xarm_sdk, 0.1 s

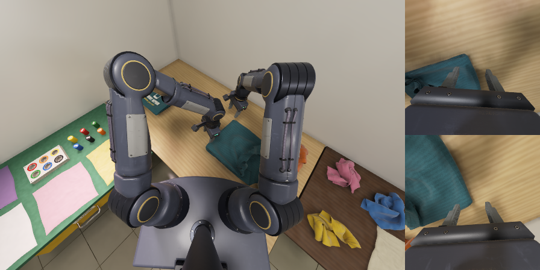R 576 -154 902, 4 8 -100, 88 46 7, 59. L 405 -9 902, 4 8 -100, 88 46 7, 62. Base. Head 3 60. Camera 40 3 1545, 49 3 -87, 5 -100 0
right.set_servo_cartesian([575.6, -153.7, 901.8, 175.8, -3.2, 117.8])
right.set_gripper_position(460)
left.set_servo_cartesian([405.0, -9.3, 901.7, 175.8, -3.2, 117.9])
left.set_gripper_position(479)
base.move(0.0, 0.0, 0.0)
head.move(2.9, 60.3)

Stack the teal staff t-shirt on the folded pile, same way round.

right.set_servo_cartesian([575.7, -155.3, 890.1, 176.8, -2.0, 124.5])
left.set_servo_cartesian([407.4, -11.5, 890.1, 176.8, -2.0, 124.5])
left.set_gripper_position(448)
head.move(3.1, 60.3)
